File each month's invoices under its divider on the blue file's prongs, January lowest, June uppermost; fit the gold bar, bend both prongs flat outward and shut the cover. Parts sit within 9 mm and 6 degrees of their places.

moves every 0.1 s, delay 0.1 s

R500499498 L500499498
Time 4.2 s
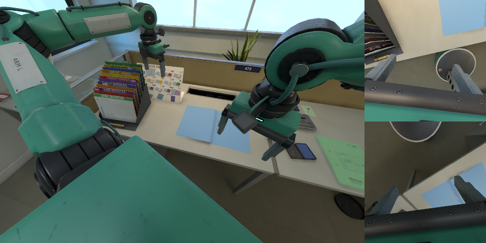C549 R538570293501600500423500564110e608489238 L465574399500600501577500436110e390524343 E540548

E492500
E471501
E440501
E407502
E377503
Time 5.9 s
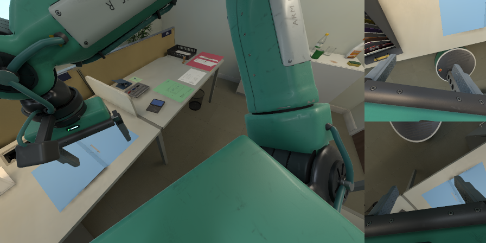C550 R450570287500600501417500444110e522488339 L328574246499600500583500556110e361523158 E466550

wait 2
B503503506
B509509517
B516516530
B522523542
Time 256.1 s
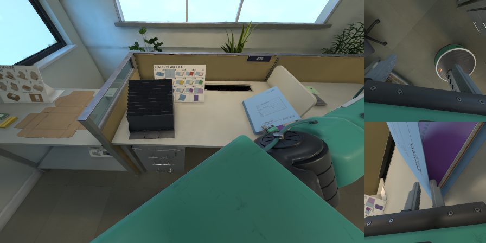C550 R637664374505551586550573454020e638545312 L328573246499600500583500556110e360523158 E466550

R508507499498510517500
R507508499498510517500
R505508499498510517500
R503509499498511516500
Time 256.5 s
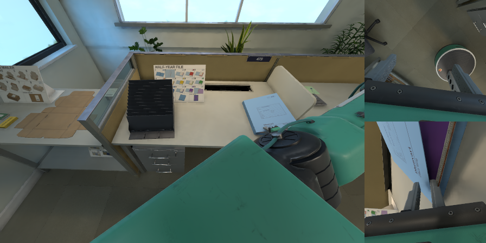C550 R640669374504555584519582446020e637547315 L328574246499600500583500556110e360523158 E466550

R502511499498511516500e496507509
R501511499499511516500
R501510499499510515500
R501506500499507510500
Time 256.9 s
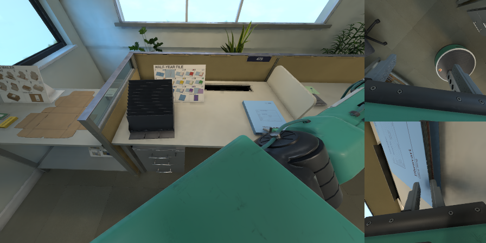C550 R641673374504557582495582443020e636550318 L328574246499600500583500556110e360523158 E466550

R500502499
hold
hold
R500499487
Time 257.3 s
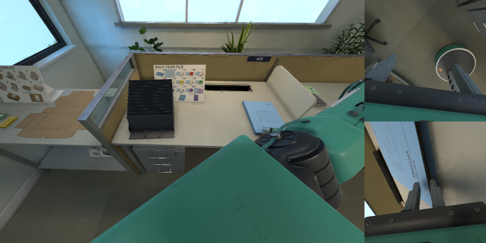C550 R641674374504558582491582443020e636550318 L328574246499600500583500556110e360523158 E466550

R499497476500500500540e499496501
R499488472500500500540e500488498
R499477476500500500536e503477489
R500466478500500500500e506467478
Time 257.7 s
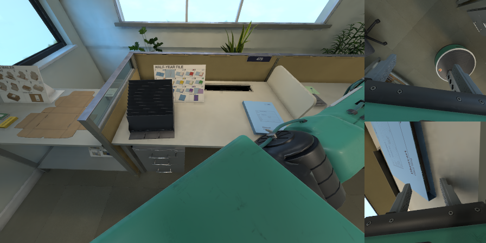C550 R640669364504558581491581443070e636545316 L328574246499600500583501556110e360523158 E466550

R500457482
R500452484
R499456485
R499472490
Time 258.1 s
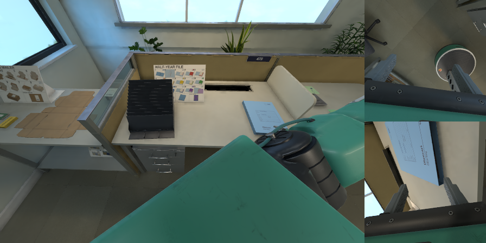C550 R640651358505558581491581443070e637527305 L328573246499600500583501556110e360523159 E466550

hold
hold
hold
hold
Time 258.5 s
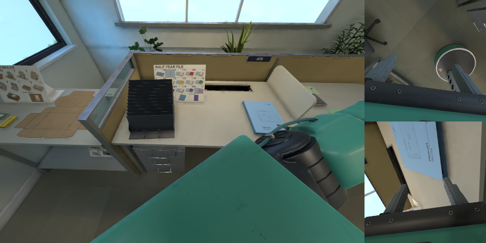C550 R640648357504558582491581443070e637525303 L328573246499600500583501556110e360523158 E466550

hold
hold
R501499498
hold
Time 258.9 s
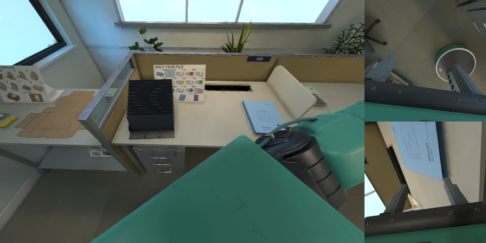C550 R640648357504558582491582443070e637525303 L328574246499600500583500556110e360523158 E466550

hold
hold
hold
hold
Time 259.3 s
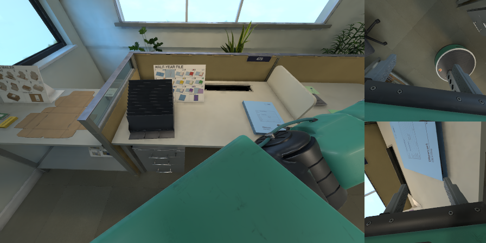C550 R640648357504558582491582443070e637525303 L328574246499600500583500556110e360523158 E466550

hold
hold
hold
hold
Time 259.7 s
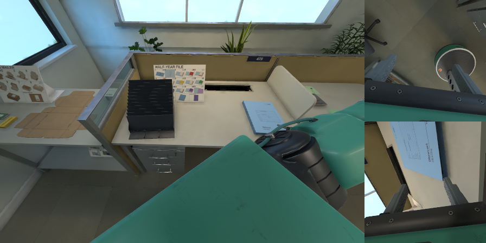C550 R640648357504558582491582443070e637525303 L328574246499600500583500556110e360523158 E466550

done
